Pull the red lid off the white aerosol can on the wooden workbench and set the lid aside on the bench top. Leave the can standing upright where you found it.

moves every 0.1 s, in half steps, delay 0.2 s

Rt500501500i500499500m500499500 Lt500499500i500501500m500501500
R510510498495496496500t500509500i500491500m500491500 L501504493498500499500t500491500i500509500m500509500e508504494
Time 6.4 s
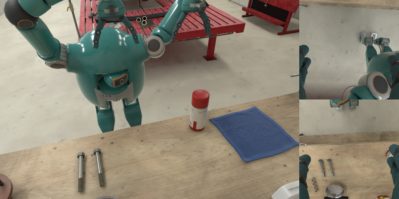C539 R464576429499600499597501522126t500425646i512574647m488574647e396545420 L539583456499600500403499477126t500575645i512426647m488426647e550556523

R524526494489488491500t500512500i500488500m500488500 L500508482496500499500t500488500i500512500m500512500e522512484
R536540489485482487500t500511500i500489500m500489500 L501514469493500499500t500489500i500511500m500511500e523512480
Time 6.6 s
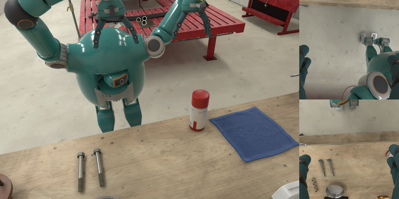C539 R464576429500600499597500523126t500426646i512573647m488573647e396545420 L539583455500600500403500477126t500574646i512427647m488427647e550556523

R543550487483480483500t500506501i500498500m500498500 L501516462491500498500t500494501i500502501m500502501
R546556487480476480500t500520502i500485502m500485502e508532467 L500516457489500498500t500480502i500516502m500516502
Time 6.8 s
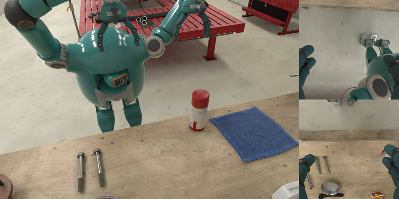C539 R467580428504600494596498528112t500435646i512564647m488564647e396545419 L539585453500600498403500477112t500565646i512436647m488436647e552557521

R546556487479476479500t500499499i500498499m500498499e510536464 L497516458489502498500t500501500i500503500m500503500
R549556487479476479500t500497498i500499499m500499499e507528474 L500516457491502498500t500502499i500501499m500501499e509502481
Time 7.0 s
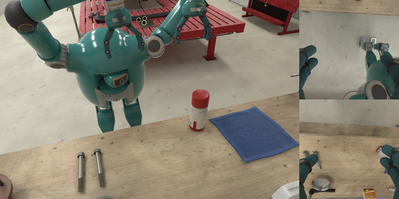C539 R473586427511599488593494536106t500438647i512562647m488562647e396547418 L539586448501600494403500477107t500562646i512438647m488438647e553558519

R549556487479476482500t500502500i500496500m500496500e504520480 L500516457491500498500t500500499i500501499m500501499e517508475
R547558485479476482500t500525500i500481501m500481501 L500516457489500498500t500477499i500517500m500517500e517510478
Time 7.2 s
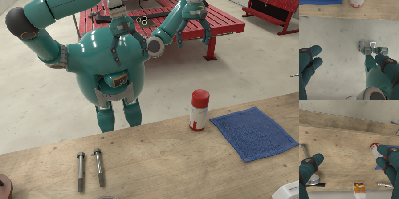C539 R478592425520596481589490545094t500444647i512555648m488555648e397551413 L539588444502600490403500478094t500556647i512445648m488445648e554557518

R547558485479478479500t500499499i500502499m500502499 L500514457489500498500t500494500i500505500m500505500
R546556484479478479500i500508499m500508499 L498514459489500498500t500508499i500494499m500494499
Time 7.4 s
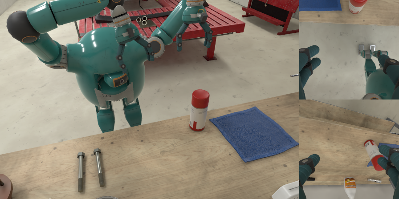C539 R484598423528593476583489554094t500444647i512555647m488555647e398553411 L539590439503599487403500478095t500557647i512444647m488444647e555558515

R546556484480476480500 L498516459489500498500i500488499m500488499
R547558485480476480500t500493499 L501518459490502499500e511508478
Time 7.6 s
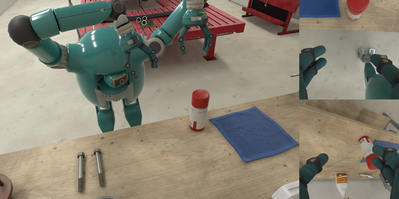C539 R489604421538588471578487562081t500451647i512550648m488550648e399556409 L539592434504599483403500478078t500547647i512452648m488452648e556558513

R547558485480476480500 L501518459491502498500e515510476
R548556484480476480500 L501518459489500498500
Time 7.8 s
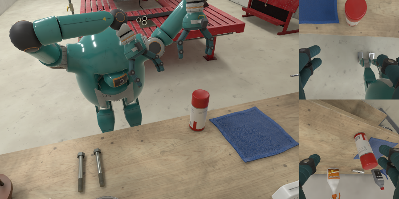C539 R494610419546583468571487570100t500441645i512558647m488558647e400559407 L539593430504598479402500478098t500558646i512443647m488443647e556558511

R548554484477476480500 L498520459489500498500
R547556485477476480500 L499522462490500496500
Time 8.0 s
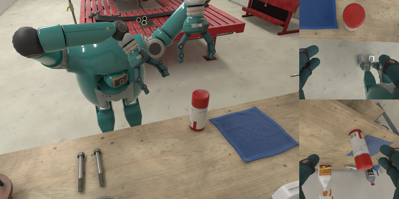C539 R500617417555577467563488577101t500440645i512559647m488559647e401563404 L539596425505597476402500478101t500560646i512442647m488442647e558559508

R548554484480476480500 L500524463490500496500
R548552484480478480500e517554478 L502524464490500499500
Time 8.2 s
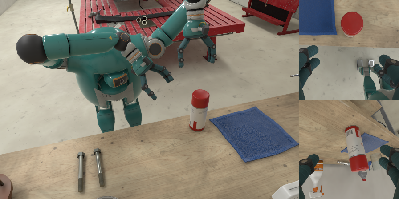C539 R506622416563570466555491583102t500440645i512559647m488559647e403568402 L539598420506596472402500478101t500560646i512442647m488442647e558559507

R546548484480480480500 L502524467490502499500
R540540487483482486500 L501522474491502498500
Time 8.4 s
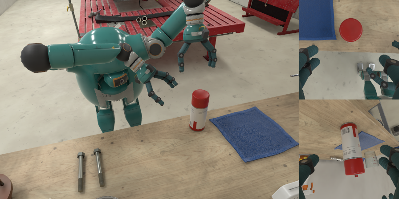C539 R511628414571562467547493588102t500440645i512559647m488559647e405574399 L539601416507595469402500478101t500560646i512442647m488442647e557558505

R532530488486486488500 L499518480493500499500
R521518491492490491500 L499512489
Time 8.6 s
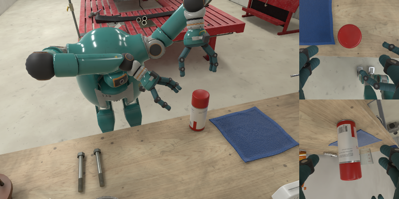C539 R516634412577555469540497592102t500440645i512559647m488559647e408580397 L540603413507594466402500479101t500560646i512442647m488442647e557558504

L501506496
R500500500498500499500
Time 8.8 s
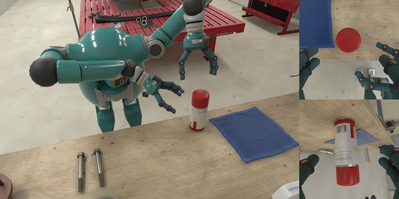C539 R519636411581551470535500594102t500440645i512559647m488559647e409585395 L540605411508593464402500479101t500560646i512442647m488442647e558558503

hold
R500500500t500502500 Lt500498500
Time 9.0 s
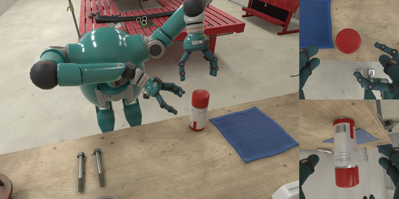C539 R520637411581550471534500594102t500440645i512559647m488559647e409587395 L540605411508593463402500479101t500560646i512442647m488442647e558559503

R513508491t500507500i500496500m500496500 L504512493t500494500i500504500m500504500
R531522479t500506500 L507532482
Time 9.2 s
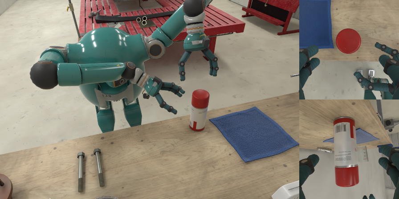C539 R520637411581550470534500594102t500440645i512559647m488559647e409587395 L540605411508593463402500479101t500560646i512442647m488442647e558559503

R548532472t500504500i500496500m500496500 L509550474i500504500m500504500
R556538472i500496500m500496500 L509558471i500504500m500504500
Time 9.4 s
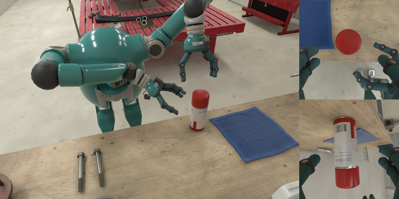C539 R522638410581550470534500594097t500444645i512557647m488557647e410588395 L540607410508593463402500479097t500557646i512443647m488443647e558559503

R556536475i500496500m500496500 L507558474i500504500m500504500
R551532481t500501500i500496500m500496500 L506552478t500499500i500504500m500504500e512514476
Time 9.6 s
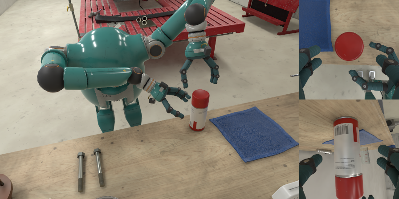C539 R527642407581550470534500594092t500446645i512555647m488555647e413591395 L541613407508593464402500479092t500555646i512445647m488445647e558559501

R540524484t500503500i500496500m500496500 L503542484t500497500i500505500m500505500e514516481
R530518489t500503500i500496500m500496500 L502530489i500505500m500505500
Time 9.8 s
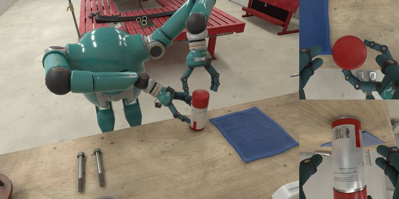C539 R534646404581550470534500594090t500446645i512553647m488553647e418595396 L542619404508593464402500479090t500554646i512448647m488448647e558559498

R517510493t500503500i500495500m500495500 L501516493t500497500i500505500m500505500
Rt500503500i500495500m500495500 L500506497t500497500i500505500m500505500
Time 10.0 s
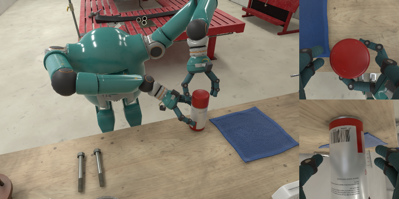C539 R538648402581550470534500594086t500447645i512551647m488551647e422597397 L543624402508593464402500479086t500553646i512450647m488450647e559561495

R500500500t500503500i500495500m500495500 Lt500497500i500505500m500505500
Rt500503500i500495500m500495500 Lt500496500i500505500m500505500
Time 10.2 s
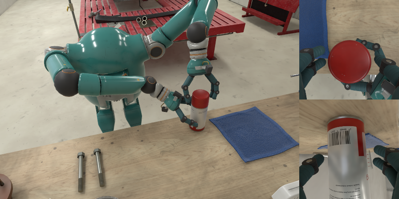C539 R539649402581550470534500594082t500449645i512548647m488548647e423599398 L543625402508593464402500479081t500551646i512453647m488453647e559561494

Rt500503500i500495500m500495500 Lt500496500i500505500m500505500
Rt500504500i500495500m500495500 Lt500496500i500505500m500505500
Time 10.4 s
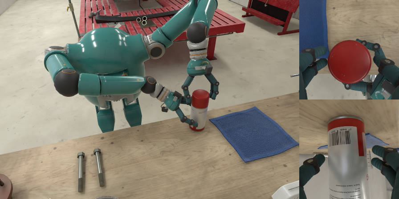C539 R539649402581550470534500594077t500451645i512545647m488545647e423599398 L543625402508593463402500479077t500550646i512456647m488456647e559561494

Rt500504500i500495500m500495500 Lt500497500i500505500m500505500
Rt500504500i500495500m500495500 Lt500496500i500505500m500505500
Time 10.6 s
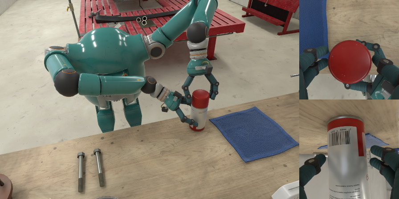C539 R539649402581550470534500594073t500452645i512542647m488542647e423599398 L543625402508593463402500479071t500547646i512459647m488459647e559561494

Rt500505500i500495500m500495500 Lt500496500i500505500m500505500
Rt500505500i500495500m500495500 Lt500496500i500505500m500501500
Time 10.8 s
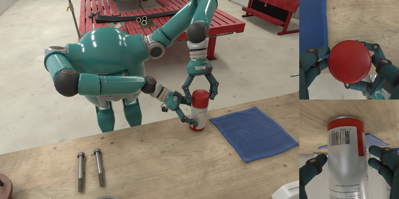C539 R539649402581550470534500594068t500455645i512540647m488540647e423599398 L543625402508593463402500479067t500545646i512461647m488461647e559561494

Rt500500501i500495500m500495500 Lt500495500i500505500
Rt500501500i500499500m500499500 Lt500499500i500501500m500501500
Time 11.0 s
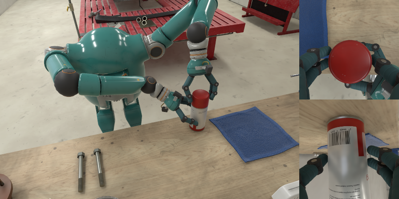C539 R539649402581550470534500594063t500457645i512537647m488537647e423599398 L543625402508593464402500479063t500543646i512464647m488463647e559561494

Rt500517498i500488498m500488498 Lt500484498i500512498m500514498
Rt500533492i500478495m500478495 Lt500470492i500523494m500525494
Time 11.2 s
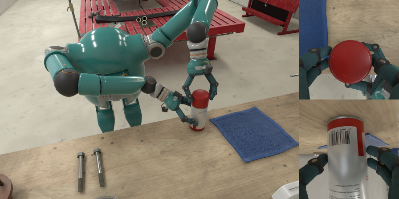C539 R539649402581550470534500594063t500456646i512536647m488536647e423599398 L543625402508593463402500479061t500542646i512465647m488462647e559561494

Rt500541487i500471492m500471492 Lt500461487i500530491m500531491
R500502500t500539487m500471491 L500498500
R500504500t500539487i500469491m500468491 L498494499t500462487i500531491m500533491
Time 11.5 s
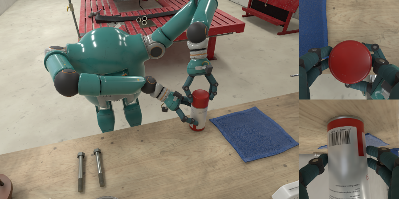C539 R539649402581550470534500594059t500459645i512535647m488535647e423599398 L543625402508593464402500479057t500540645i512466646m488464646e559561494

R500506500m500468490 L498488499i500531490
R500508500 L500482500m500533490
L500470500
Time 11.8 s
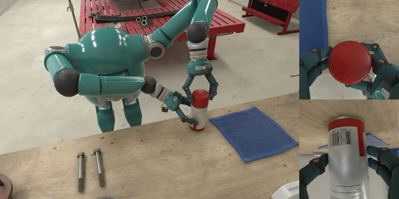C539 R539649402581550470534500594058t500460645i512535647m488536647e423599398 L543625402508593464402500479056t500539645i512466646m488464646e559560494

R500504503 L499468502
R500502503 L500464500
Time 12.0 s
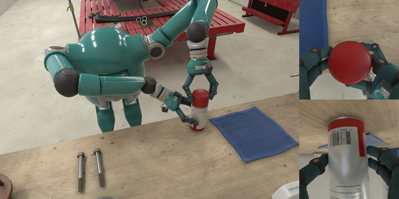C539 R539649402582550470534500594058t500460645i512535647m488535647e423599398 L543623402508593463402500479056t500539645i512466646m488464647e559560494

R500500503 L501456498
L500464500
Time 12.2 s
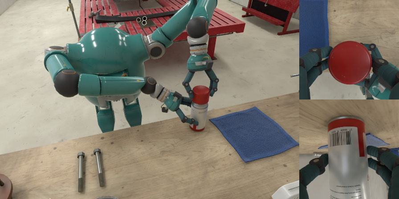C539 R539649402581550470534500594058t500460645i512535647m488535647e423599398 L542620402508593463402500479056t500539645i512466646m488464647e559560495

R499498502
hold
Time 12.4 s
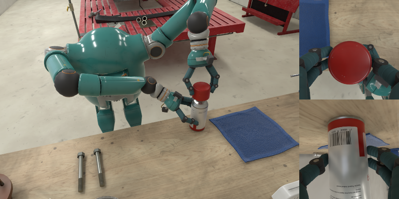C539 R539649402581550470534500594058t500460645i512535647m488535647e423599398 L542615401508593463402500479056t500539645i512466646m488464647e558559495

hold
hold
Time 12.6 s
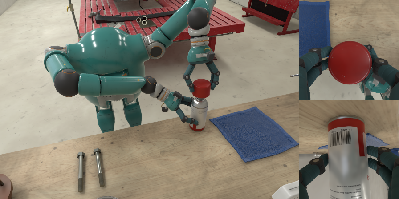C539 R539649402581550470534500594058t500460645i512535647m488535647e423599398 L542613402508593463402500479056t500539645i512466646m488464647e557558495

hold
hold
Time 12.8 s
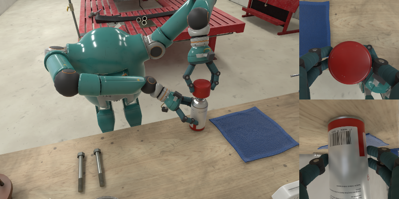C539 R539649402581550470534500594058t500460645i512535647m488535647e423599398 L543613402508593463402500479056t500539645i512466646m488464647e557558495

hold
R500498500t500528493i500477495m500477495 L505500470500510500500
Rt500508499i500493499m500493499 L512500437500522500500e490500447
